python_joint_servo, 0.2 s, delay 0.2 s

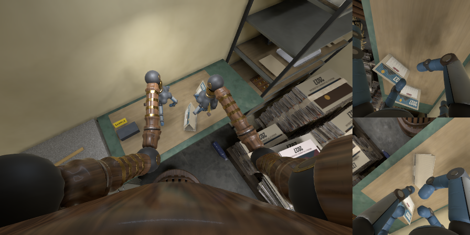R joints 60 23 -83 101 26 -100 -11, 587 -184 217, 2 5 -100, 77 64 5, 15, tips 0 0 178, 34 0 132, 0 35 132, -34 0 132. L joints -53 19 54 90 -5 -103 -95, 620 71 201, -3 -19 -98, 10 98 -19, 46, tips 0 33 165, 145 0 158, 0 -33 164, -146 0 157. Torso joints 737. Camera 100 -1 1100, 43 0 -90, 0 -100 0
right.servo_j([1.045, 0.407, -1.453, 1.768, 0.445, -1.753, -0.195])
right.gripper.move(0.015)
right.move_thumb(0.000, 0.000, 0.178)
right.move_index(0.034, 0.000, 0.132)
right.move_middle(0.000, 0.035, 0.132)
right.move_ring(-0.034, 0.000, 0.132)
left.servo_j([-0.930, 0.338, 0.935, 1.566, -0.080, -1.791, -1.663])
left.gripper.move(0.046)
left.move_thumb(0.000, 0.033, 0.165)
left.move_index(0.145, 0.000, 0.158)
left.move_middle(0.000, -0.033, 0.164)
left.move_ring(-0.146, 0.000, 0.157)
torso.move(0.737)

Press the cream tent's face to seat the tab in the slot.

right.servo_j([1.364, 0.306, -1.600, 1.758, 0.535, -1.587, -0.518])
right.gripper.move(0.014)
right.move_middle(0.000, 0.035, 0.133)
left.servo_j([-0.935, 0.339, 0.935, 1.563, -0.077, -1.788, -1.657])
left.gripper.move(0.031)
left.move_thumb(0.000, 0.029, 0.164)
left.move_index(0.146, 0.000, 0.157)
left.move_middle(0.000, -0.023, 0.162)
